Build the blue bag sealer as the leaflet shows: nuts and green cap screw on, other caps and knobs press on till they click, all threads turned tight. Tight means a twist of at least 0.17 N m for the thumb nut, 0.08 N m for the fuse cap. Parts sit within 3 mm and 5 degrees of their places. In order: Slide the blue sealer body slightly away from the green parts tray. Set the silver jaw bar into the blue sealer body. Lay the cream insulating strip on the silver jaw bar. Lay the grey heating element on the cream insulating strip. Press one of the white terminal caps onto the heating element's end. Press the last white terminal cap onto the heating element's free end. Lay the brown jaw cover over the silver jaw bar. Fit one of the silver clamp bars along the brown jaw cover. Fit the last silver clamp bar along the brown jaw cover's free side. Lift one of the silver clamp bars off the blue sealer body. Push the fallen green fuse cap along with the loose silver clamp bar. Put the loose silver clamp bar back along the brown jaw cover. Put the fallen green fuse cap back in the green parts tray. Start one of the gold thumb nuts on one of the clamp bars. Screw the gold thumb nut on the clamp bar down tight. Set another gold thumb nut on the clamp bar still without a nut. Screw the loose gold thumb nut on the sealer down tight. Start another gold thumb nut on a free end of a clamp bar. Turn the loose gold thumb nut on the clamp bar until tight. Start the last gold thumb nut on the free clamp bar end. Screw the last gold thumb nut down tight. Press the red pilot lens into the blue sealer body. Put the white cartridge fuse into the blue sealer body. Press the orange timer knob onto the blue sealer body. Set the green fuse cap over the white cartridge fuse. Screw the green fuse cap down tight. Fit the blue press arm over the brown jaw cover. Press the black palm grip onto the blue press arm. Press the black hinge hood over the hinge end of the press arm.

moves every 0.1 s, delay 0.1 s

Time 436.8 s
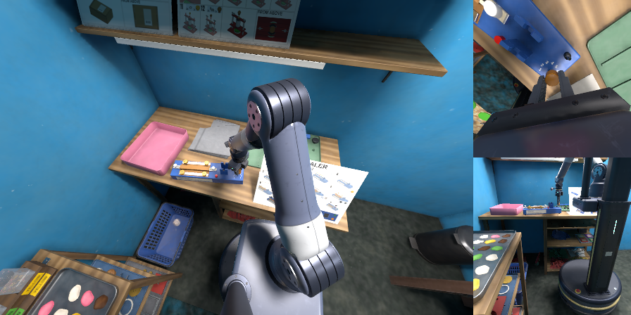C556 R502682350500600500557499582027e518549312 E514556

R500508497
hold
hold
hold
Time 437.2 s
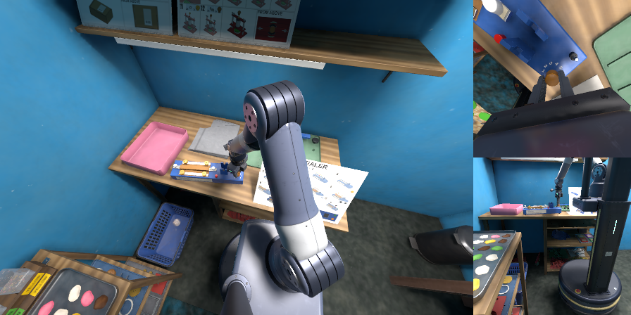C556 R502684349500600500557500582027e518550313 E514556

hold
hold
R501500500
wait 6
R501501499
R501502500
R501503500
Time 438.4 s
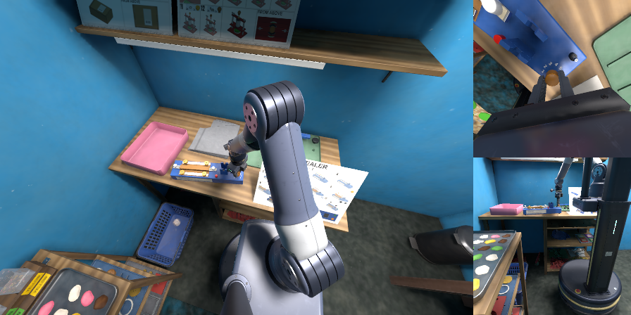C556 R502685349500600500557500582027e518551314 E514556

R501503499
R501503499
R501503499
R501502499
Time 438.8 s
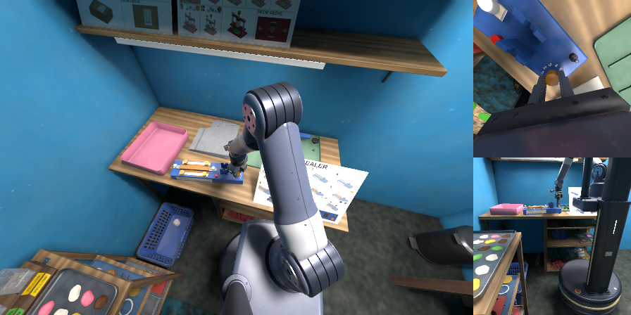C556 R502686349500600500557500582027e517552315 E514556

hold
hold
R501503499
R501507499
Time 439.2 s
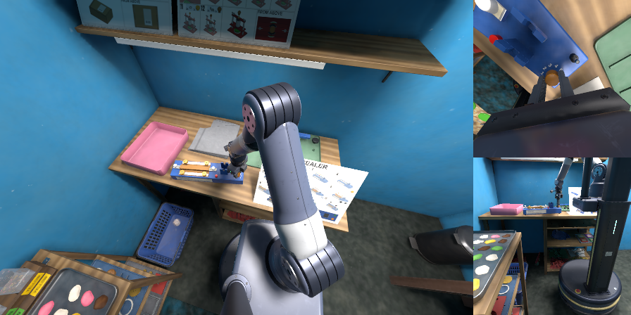C556 R502687349500600500557500582027e517553315 E514556

R501509499
R501509499
R501513499
R501516499
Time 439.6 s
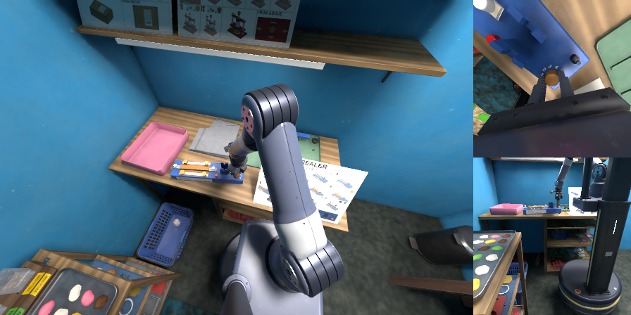C556 R502689350500600500557500582027e516554317 E514556

R501516499
hold
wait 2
R501507499
R502502499
